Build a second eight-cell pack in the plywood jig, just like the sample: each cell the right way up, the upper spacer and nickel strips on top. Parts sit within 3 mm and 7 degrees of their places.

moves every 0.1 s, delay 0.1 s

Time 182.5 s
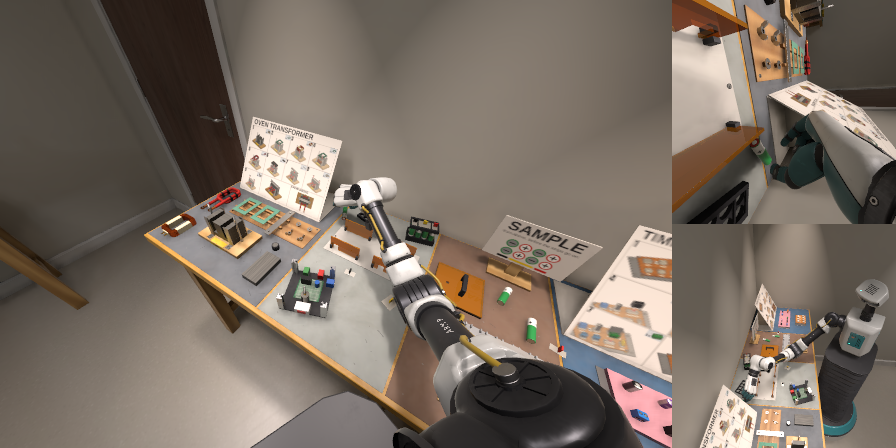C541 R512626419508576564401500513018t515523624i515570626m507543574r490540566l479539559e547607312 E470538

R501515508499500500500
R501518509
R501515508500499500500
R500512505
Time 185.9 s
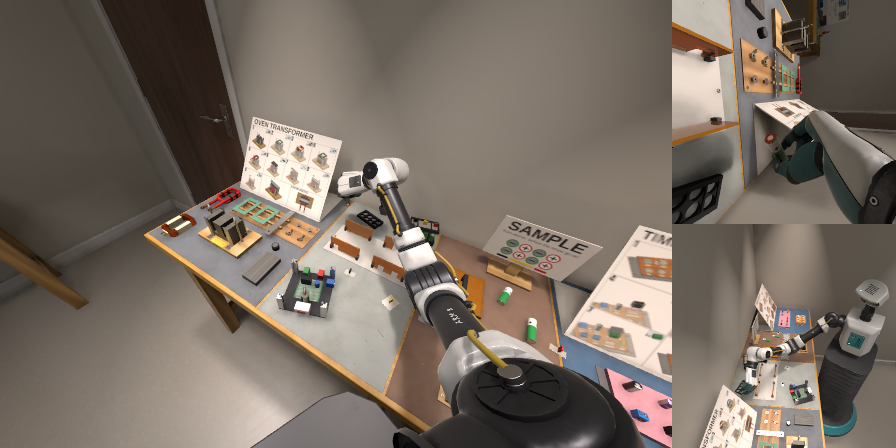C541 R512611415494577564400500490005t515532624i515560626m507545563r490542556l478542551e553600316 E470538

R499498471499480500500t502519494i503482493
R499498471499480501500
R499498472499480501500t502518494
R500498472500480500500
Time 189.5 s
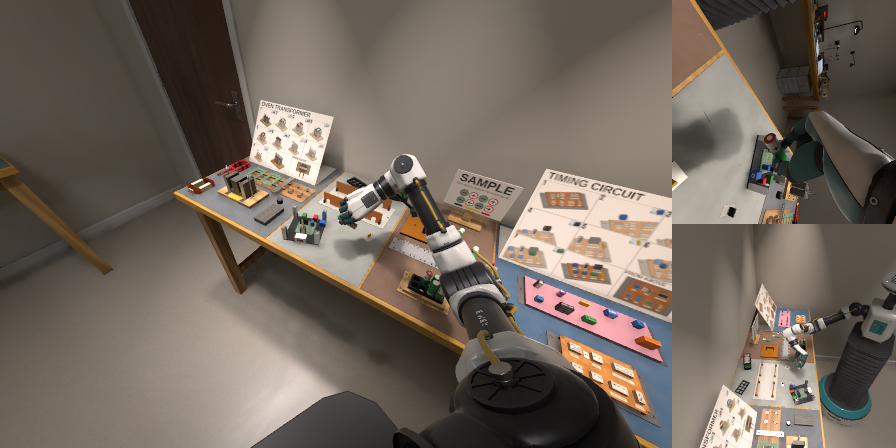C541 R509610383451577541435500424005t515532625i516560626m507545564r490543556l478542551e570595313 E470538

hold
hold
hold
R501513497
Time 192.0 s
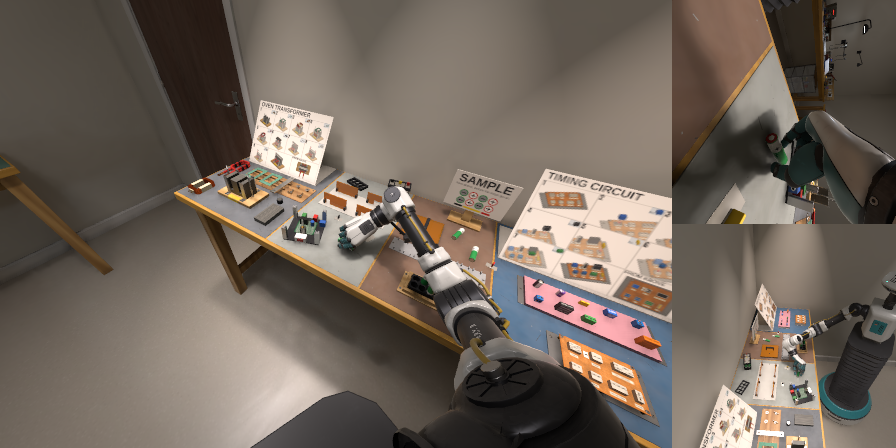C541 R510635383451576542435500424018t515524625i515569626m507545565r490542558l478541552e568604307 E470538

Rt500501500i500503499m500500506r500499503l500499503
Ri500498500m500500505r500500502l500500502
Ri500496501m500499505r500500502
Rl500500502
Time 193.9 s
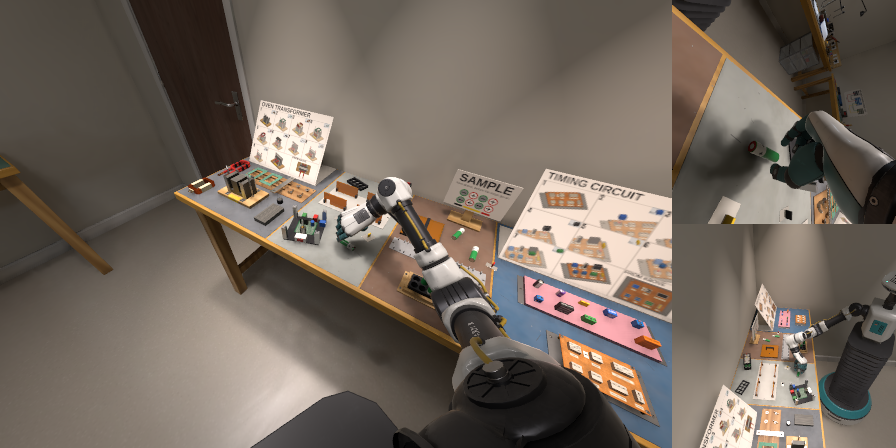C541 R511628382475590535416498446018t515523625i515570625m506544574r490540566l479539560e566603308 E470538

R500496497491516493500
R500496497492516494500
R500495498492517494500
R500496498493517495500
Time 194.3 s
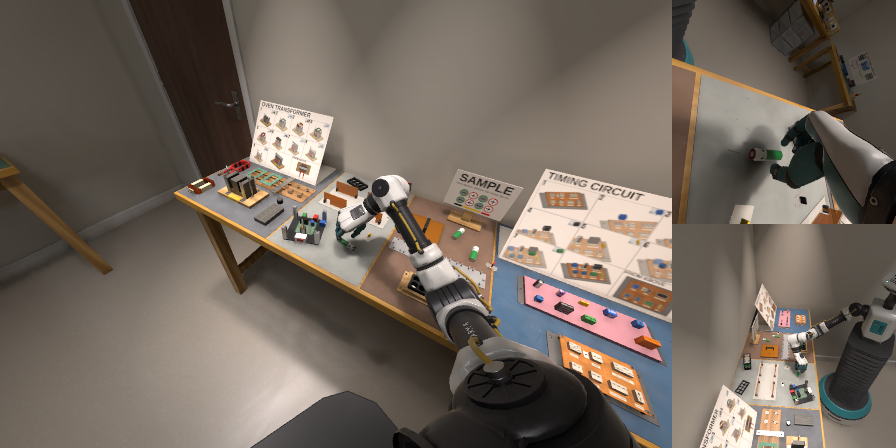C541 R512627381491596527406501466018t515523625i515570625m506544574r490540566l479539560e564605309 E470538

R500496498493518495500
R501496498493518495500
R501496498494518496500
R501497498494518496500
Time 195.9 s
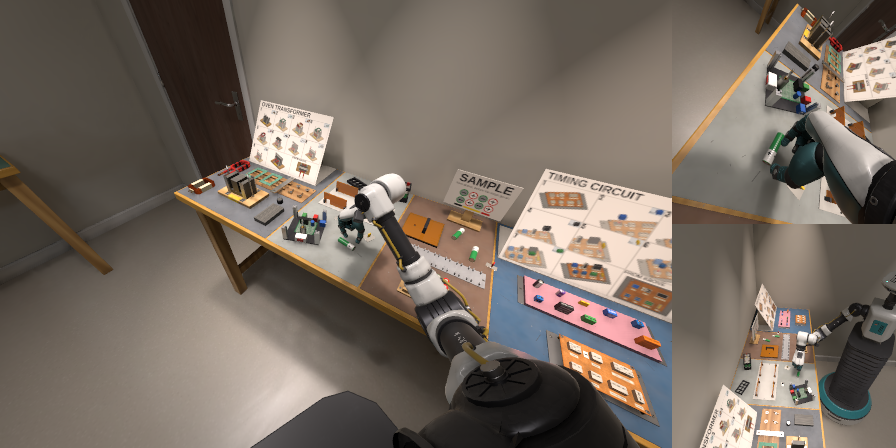C541 R515625378511599492423513562018t515523625i515570625m506544574r490540566l479539560e559611305 E470538

hold
R499498499
R499497499500501500500
R500497498500507501500
R502497498500515502500
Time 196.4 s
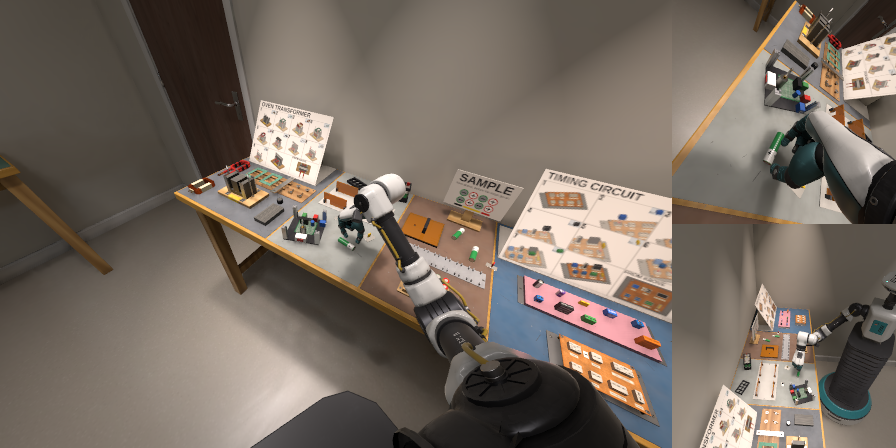C541 R515625378511599492424514563018t515523625i515570625m506544574r490540566l479539560e558611305 E470538

R503497498500519503500
R503497497499519503500
R503497497500519504500
R503497497500520504500
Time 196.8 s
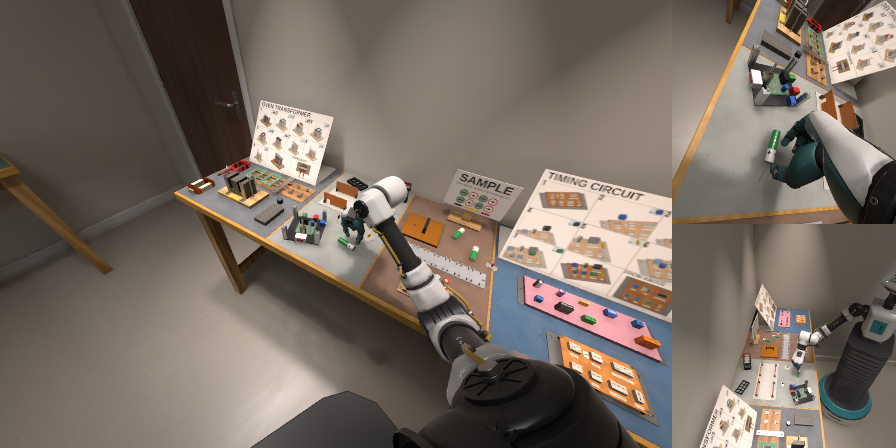C541 R516624378505599489440512579018t515523625i515570625m506544574r490540566l479539560e560612302 E470538

R503496497500519504500
R502496497501519505500
R502497497502519506500
R503497496502519506500
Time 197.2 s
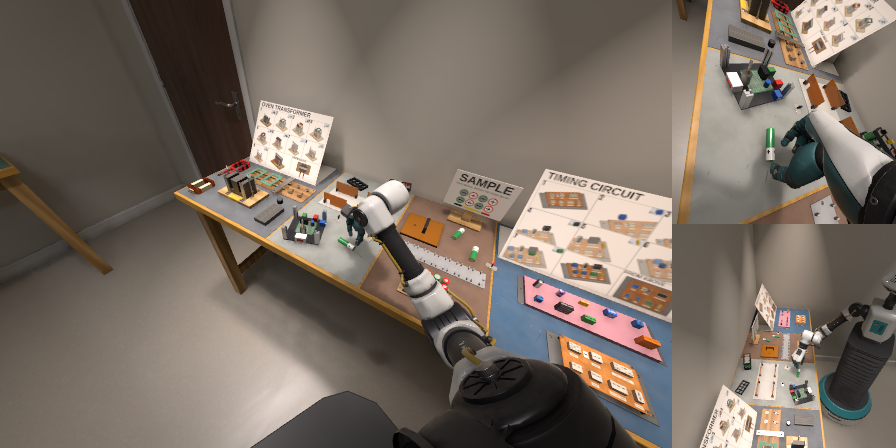C541 R517624377496599490464508593018t515523625i515570625m506544574r490540566l479539560e562614299 E470538

R503497496502518506500
R503497496502518507500
R502497496502518507500
R503497496502518508500
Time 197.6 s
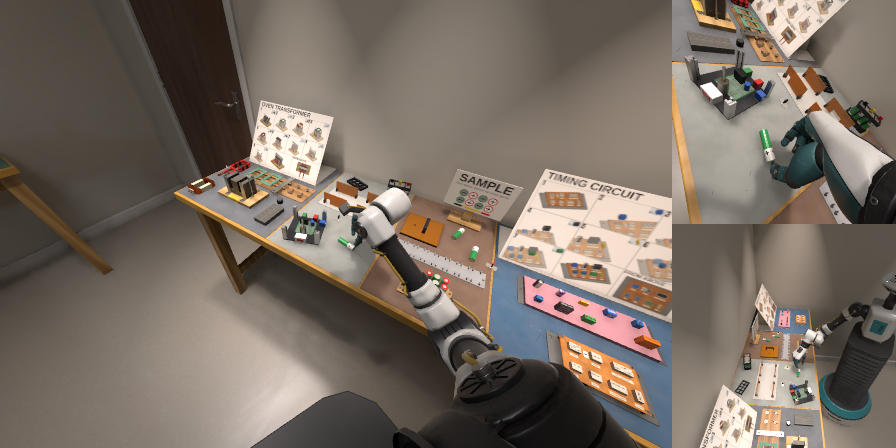C541 R518623376483598496492503600018t515523625i515570625m506544574r490540566l479539560e566616294 E470538

R503497496503517508500
R503498496504517508500
R503498495504517509500
R502498495504517510500
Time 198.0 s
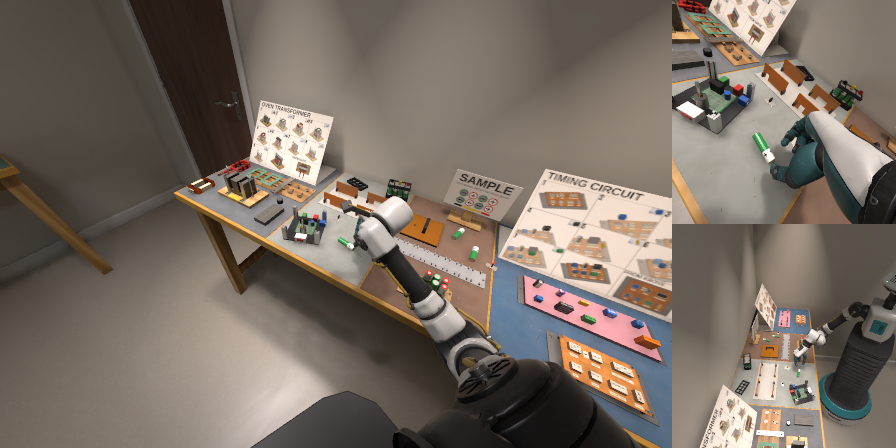C541 R519623375471596506517499599018t515523625i515570625m506544574r490540566l479539560e568618289 E470538

R502498496504516510500
R502499496504516510500
R502499496505516510500
R502499496505516510500
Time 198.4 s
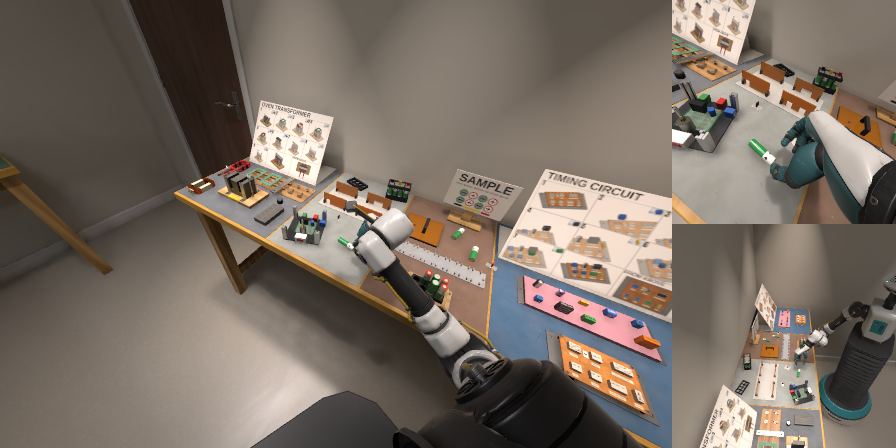C541 R520622375462591518537498593018t515523625i515570625m506544574r490540566l479539560e569620285 E470538

R502500496505515511500
R501500496506515511500
R499505498505513510500
R497509499504510508500
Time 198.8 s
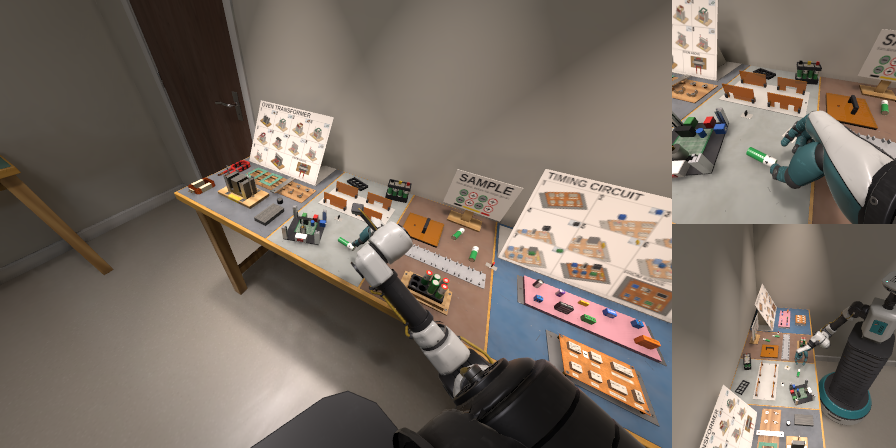C541 R521622374453581536559498581018t515523625i515570625m506544574r490540566l479539560e565624276 E470538

R497508500503506505500
hold
hold
hold
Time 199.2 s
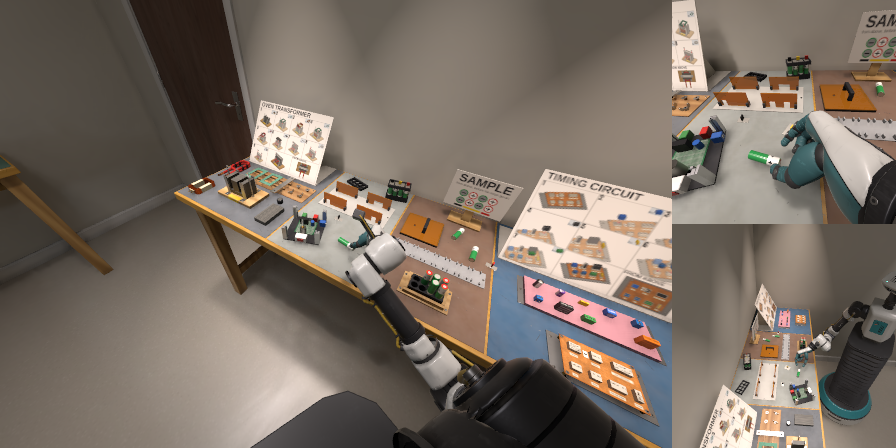C541 R520625375451577542565500576018t515523625i515570625m506544574r490540566l479539560e563626273 E470538

R497507501
R494516503499501499500
R493520504
R493516504
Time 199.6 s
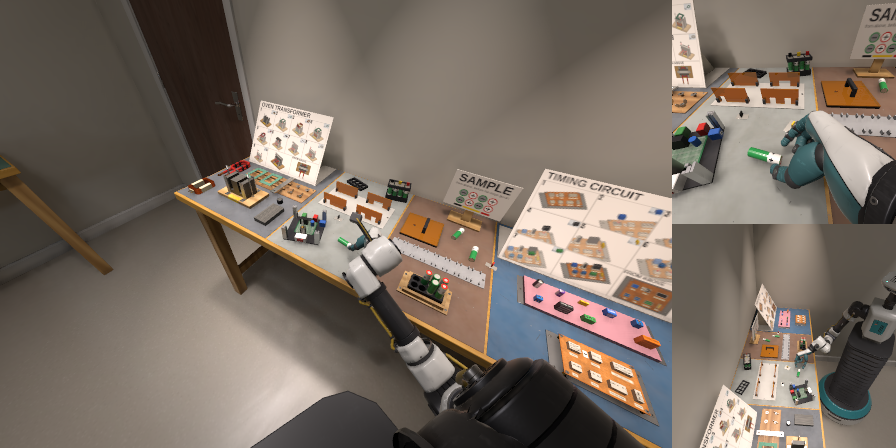C541 R519630376452577541565500576018t515523625i515570625m506544574r490540566l479539560e560628272 E470538

R495512504
R496509502
R498504501
hold
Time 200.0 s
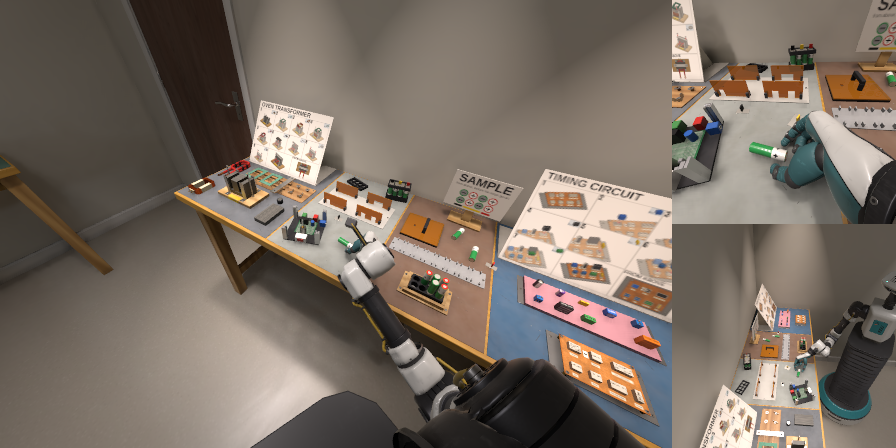C541 R517635377452578541565500576018t515523625i515570625m506544574r490540566l479539560e555629271 E470538

hold
Rt499506500i500496501
hold
Rt499506500i500495500
Rt500506500i501493500
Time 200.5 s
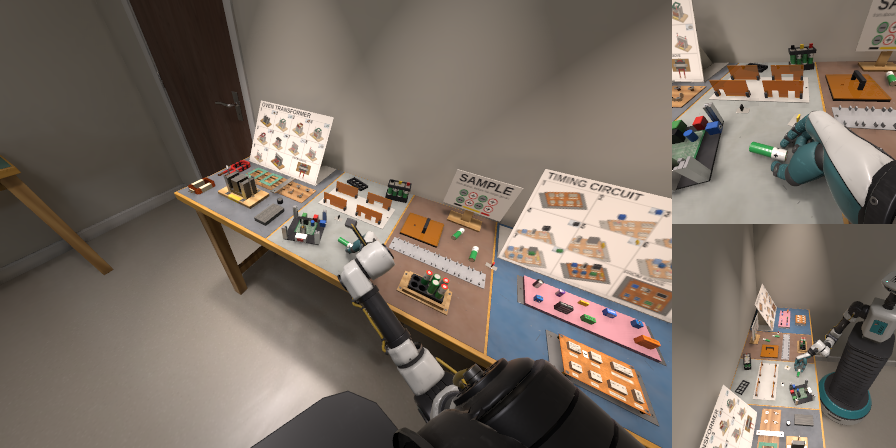C541 R517635377452578541566500576012t515528625i515567626m506544574r490540566l479539560e555629271 E470538

Ri501493500
Rt500506500i501494500
Rt499502499i500497499
Rt500509497i501491497m500500499r500500499l500500499
Rt500515495i502486495m500500497r500500497l500500497
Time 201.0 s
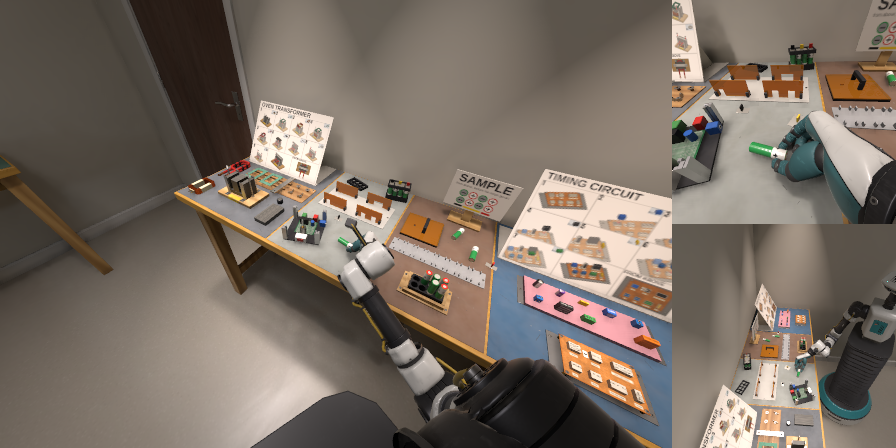C541 R517635377452578541566500576006t516532625i516562626m506544574r490540566l479539560e555629271 E470538

R499499499t500511497i501490497l501500497
Rt500508498i501492498m500500497r500500497
Rm500500497r500500497l501501497
Rm500500497
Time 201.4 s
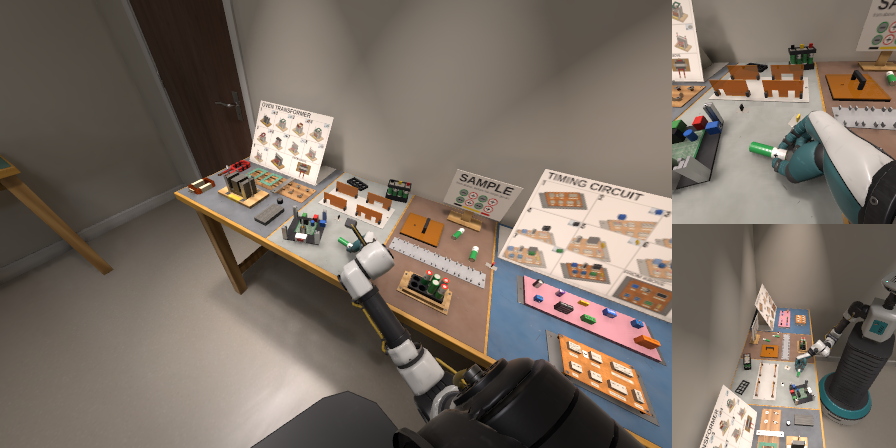C541 R517635377452578541566500576005t516532625i515561626m506544571r490540562l479539557e555629271 E470538

Rm500500497r500500497l500500498
Rm500500497r500501497l500500498
hold
R499492499m500500497l500501498
R499479499r500501499
R500463500
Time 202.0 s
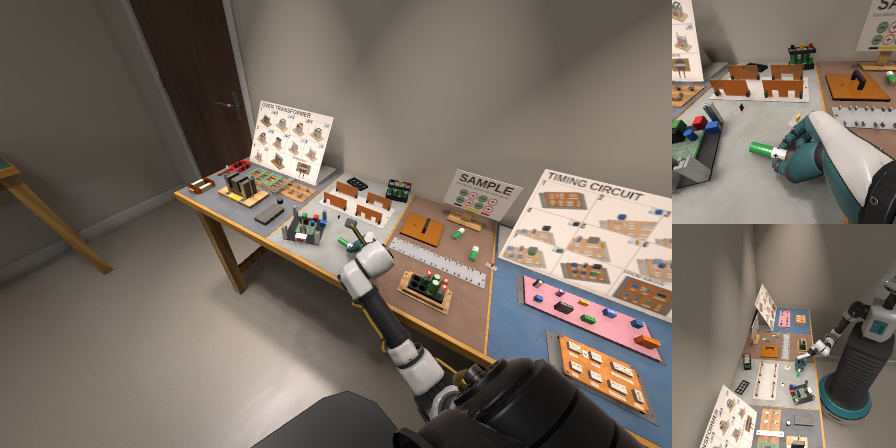C541 R517635377452578541566500575005t516532625i515561626m507544566r490541558l479540553e555629271 E470538

R500452500t500509497i501491497m500501498r499501499l500501499
R499459499r499501499
R499478499
R499493499t501508498i501492498
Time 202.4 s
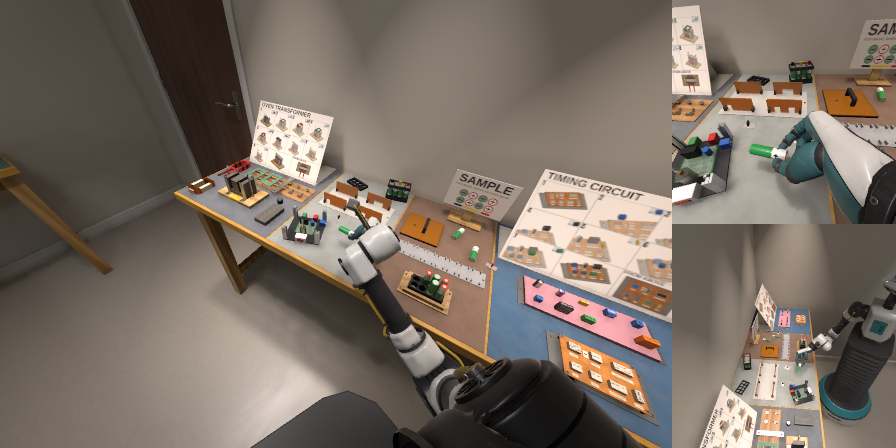C541 R517619377452577542566500576005t515532624i515561626m507545563r490542557l478541552e555627279 E470538

hold
hold
B499501499
B493506489
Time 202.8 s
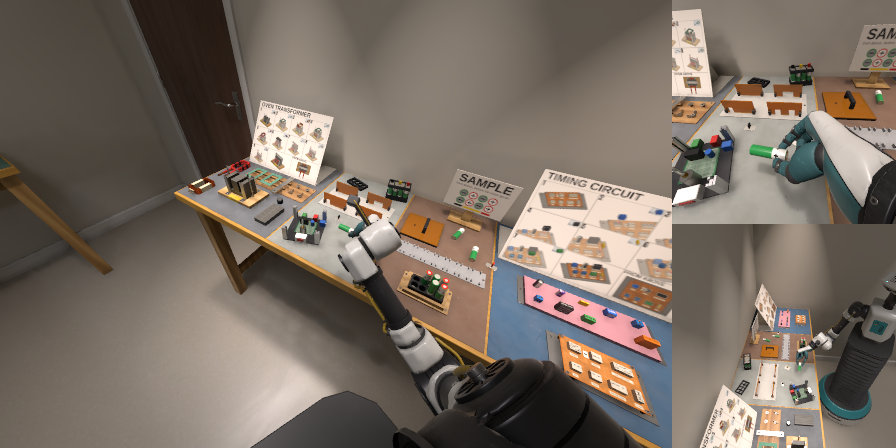C541 R517618377452578541566500576006t515532624i515561626m507545563r490542557l478541551e555627280 E470538

B482515472
B472524456
B467529449
R499496495501500500500 B468528450
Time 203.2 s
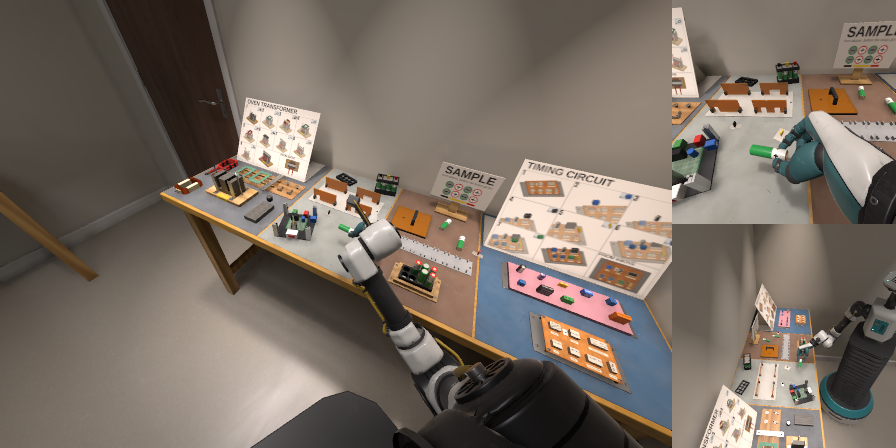C541 R517618376452578541566500576006t515532624i515561626m507545563r490542557l478541551e555627274 E470538

B475522461
B487511480
hold
hold
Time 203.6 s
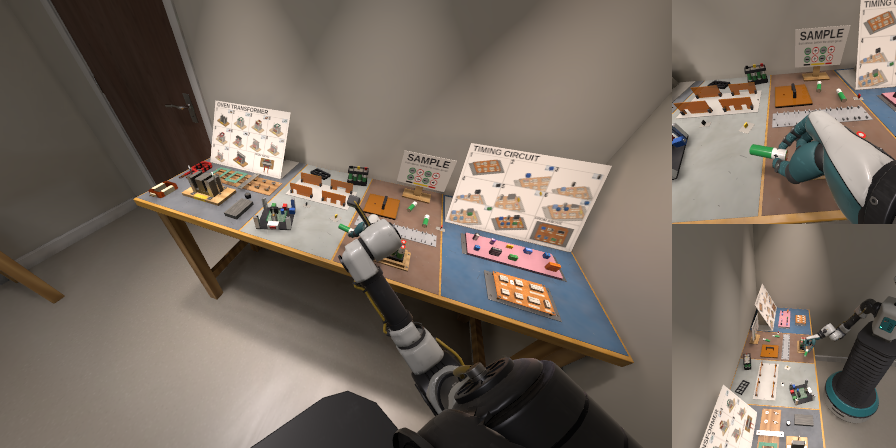C540 R517617379452577542565499576006t515532624i515561626m507545563r490542557l478541551e556627283 E470538

hold
hold
hold
hold
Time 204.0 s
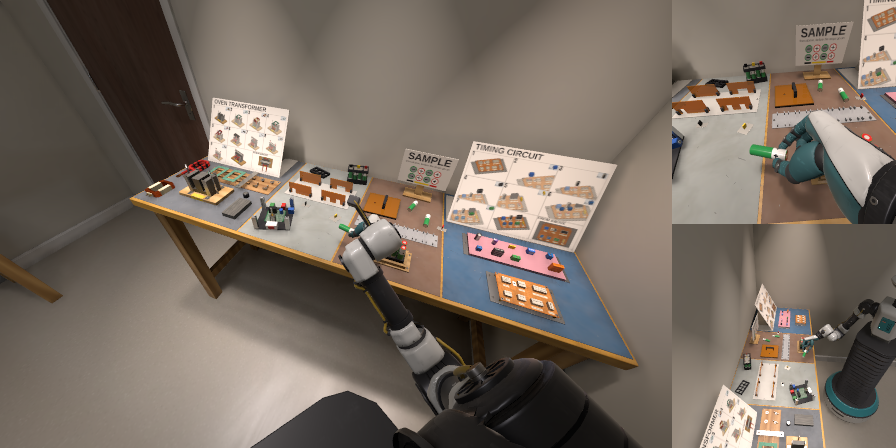C541 R517618377452577541566500576006t515532624i515561626m507545563r490542557l478541551e555627279 E470538

hold
hold
hold
hold
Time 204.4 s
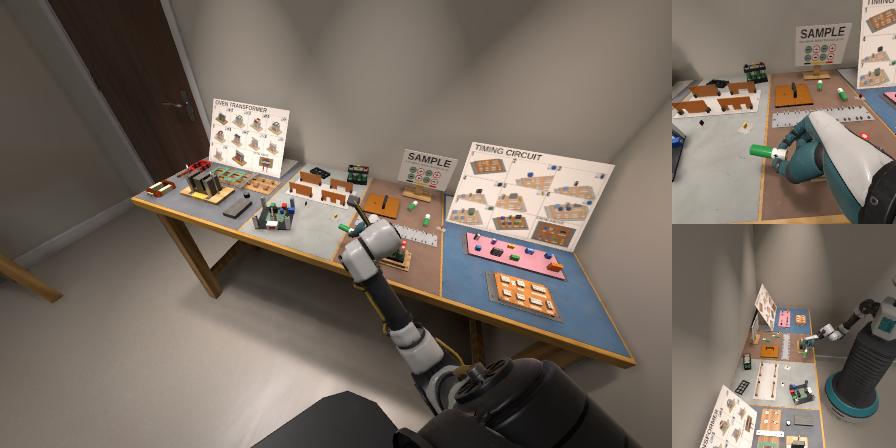C541 R517618377452577542566500576006t515532624i515561626m507545563r490542557l478541551e555627280 E470538

R502495497499496493500
R504492496498493487500
R505490496498491484500
R505491496498491483500
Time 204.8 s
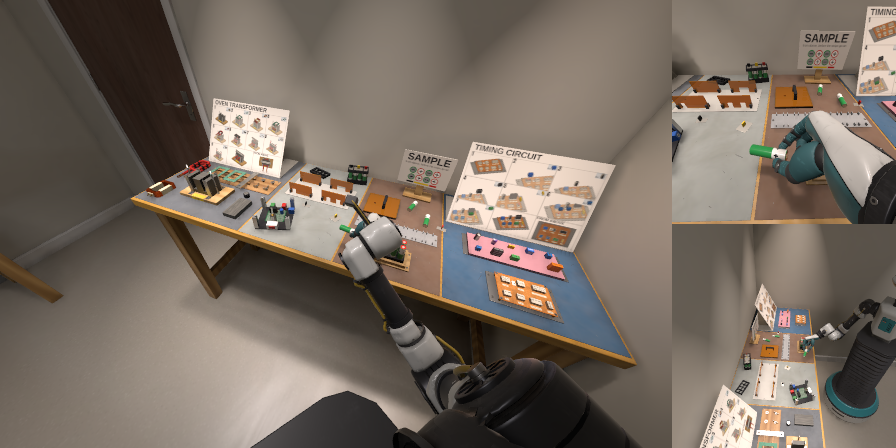C541 R518617376459583537560494580006t515532624i515561626m507545563r490542557l478541551e555626282 E470538

R505492496498491483500
R505491496498491483500
R505491496497491483500
R505492495497491483500
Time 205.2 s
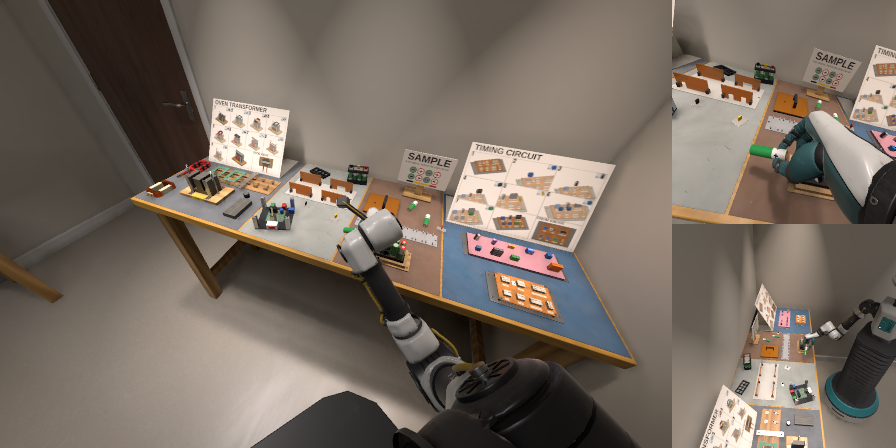C541 R521614375474591531548485586006t515532624i515561626m507545563r490542557l478541551e553625284 E470538

R505492495498491483500
R505492495498491484500t502508498
R505492496498491484500
R505492495498491483500
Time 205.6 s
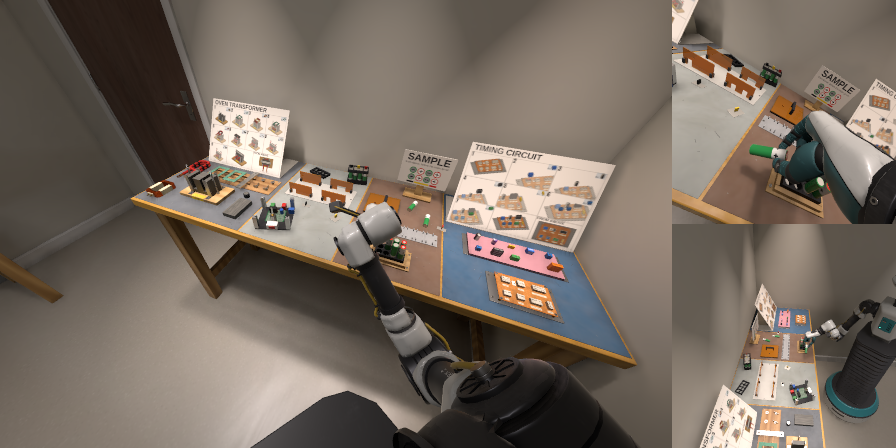C541 R524612373493596525532478592006t515532624i515561626m507545563r490542557l478541551e549625287 E470538

R504492495498491483500
R504493495497491483500
R505493495497491483500
R505493495498491483500
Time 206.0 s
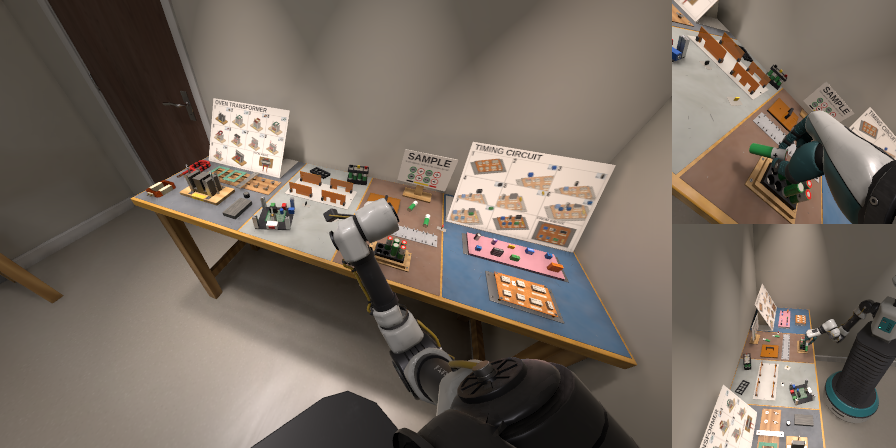C541 R527610372513597522514476596006t516532624i515561626m507545563r490542557l478541551e545625289 E470538

R505493495498491483500
R505493495498491484500
R505493494498491484500
R505493494498491483500
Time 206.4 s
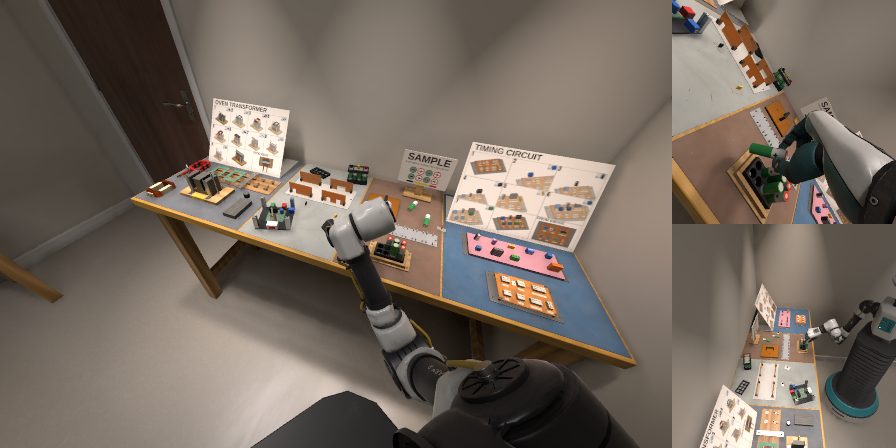C541 R531607370535591522494479598006t516532624i515561626m507545563r490542557l478541551e540625288 E470538

R505494494497491483500
R505494495497491483500
R506495495498491483500
R506496495498491483500
